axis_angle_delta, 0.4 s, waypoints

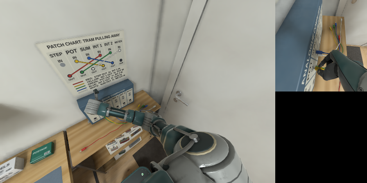R 566 -14 138, 52 35 -78, -13 -87 -48, 0, tips 13 37 124, 16 57 126, 6 45 63, -10 43 56, -22 42 51. Base. Camera 104 -28 735, 59 -38 -71, -54 -84 0

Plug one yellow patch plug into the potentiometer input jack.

position: 1.3 0.4 0.2; rotation: -0.10 -0.02 -0.99 6.6; thumb: 0.8 3.7 -2.0; index: 0.9 -4.0 -2.4; middle: 0.0 0.0 0.0; ring: 0.0 0.0 0.0; little: 0.1 -0.1 0.0
base: 0.0 0.0 0.0
